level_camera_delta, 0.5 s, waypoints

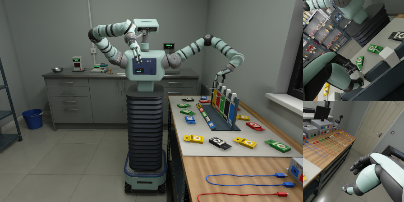R -58 107 937, 34 94 -3, -2 -2 -100, 34, tips 12 16 104, 18 63 105, 3 63 105. L 500 310 1284, -2 100 3, 100 2 4, 15, tips 13 -23 104, 19 -50 106, 3 -52 105. Base. Camera 538, 0 33 94, 100 0 0

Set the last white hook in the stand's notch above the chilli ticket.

R500500500500500500500t500500500i500500500m500500500 L499509500500500500504t500501500i500499500m500499500 B500500500
